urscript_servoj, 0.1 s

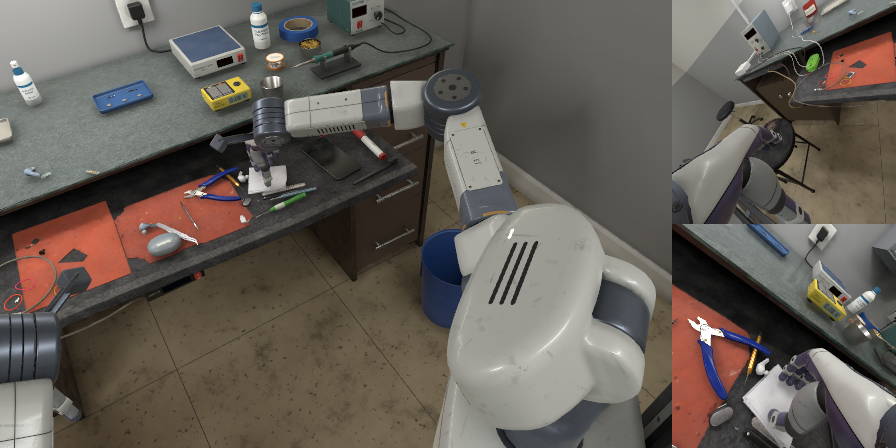R joints -49 114 43 88 70 -69 74, 582 -543 783, 0 0 -100, 63 -77 0, 42, tips 15 18 124, 21 75 125, 4 76 125, -12 76 121, -27 78 109. L joints 94 23 -66 86 59 -97 55, 635 75 907, 0 0 -100, -100 0 0, 96, tips 15 12 123, 21 -106 124, 4 -106 125, -13 -107 122, -28 -104 102. Torso joints 428. Base. Camera 161 234 1503, 22 -66 -72, -96 -27 -5
servoj([-0.8572, 1.9818, 0.7585, 1.5375, 1.2218, -1.2113, 1.2867]) # right
rq_move(143) # right
set_thumb([0.015, 0.018, 0.124]) # right
set_index([0.021, 0.075, 0.125]) # right
set_middle([0.004, 0.076, 0.125]) # right
set_ring([-0.012, 0.076, 0.121]) # right
set_little([-0.027, 0.078, 0.109]) # right
servoj([1.6475, 0.3987, -1.1493, 1.4995, 1.0360, -1.6894, 0.9563]) # left
rq_move(0) # left
set_thumb([0.015, 0.012, 0.123]) # left
set_index([0.021, -0.106, 0.124]) # left
set_middle([0.004, -0.106, 0.125]) # left
set_ring([-0.013, -0.107, 0.122]) # left
set_little([-0.028, -0.104, 0.102]) # left
set_torso([0.428])
set_base([0.000, 0.000, 0.0000])

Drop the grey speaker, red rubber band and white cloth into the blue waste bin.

servoj([-0.8647, 1.9812, 0.7547, 1.5394, 1.2170, -1.2024, 1.2944]) # right
set_ring([-0.012, 0.075, 0.121]) # right
set_little([-0.027, 0.078, 0.110]) # right
set_base([0.000, 0.000, -0.0001])
